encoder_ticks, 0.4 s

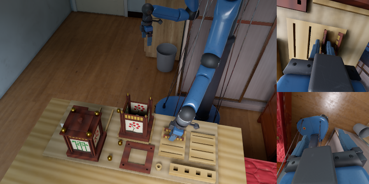R joints 2 -19 128 0 -109 -3, 310 -225 983, 1 0 -100, 0 -100 0, 94. L joints 43 7 69 14 -73 -77, 406 451 810, 21 -12 -97, -51 -86 0, 22. Torso joints 827. Base. Camera 814 1092 1940, -22 -65 -72, -95 32 0
2075,1833,3507,2047,808,2019,94,2540,2131,2837,2208,1216,1166,22,827,0,0,2048

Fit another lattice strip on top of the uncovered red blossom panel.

2075,1833,3507,2047,808,2019,94,2540,2131,2837,2208,1216,1166,0,827,0,0,2048
